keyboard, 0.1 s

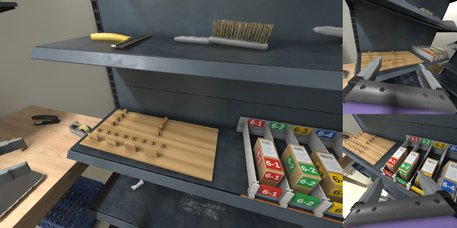R 414 300 182, -31 61 73, 92 -1 39, 94. L -366 296 254, 74 9 67, 67 0 -74, 94. Base. Head 0 34. Camera 1399, 0 57 82, 100 0 0

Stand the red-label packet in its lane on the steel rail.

esc
